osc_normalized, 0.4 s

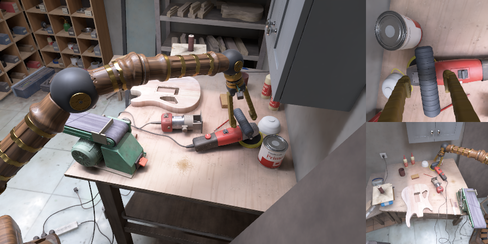R 1229 -119 159, 31 -12 -94, -88 34 -33, 75. Camera 501 -690 908, 43 62 -66, 83 -55 2

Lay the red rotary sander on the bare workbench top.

[-0.223, 0.139, 0.380, 0.000, 0.000, 0.000, -0.07]
